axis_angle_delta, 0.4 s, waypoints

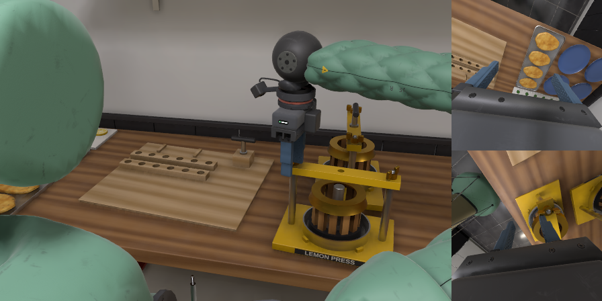R 602 -257 192, 1 0 -100, 94 -35 1, 50. L 696 376 317, 0 0 -100, 0 100 0, 110. Camera -158 -247 582, 89 14 -43, 15 -99 -2

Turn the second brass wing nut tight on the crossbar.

right position: 1.4 1.9 0.0; rotation: -0.02 0.02 1.00 11.9; gripper: 5.0
left position: 0.1 0.1 -0.1
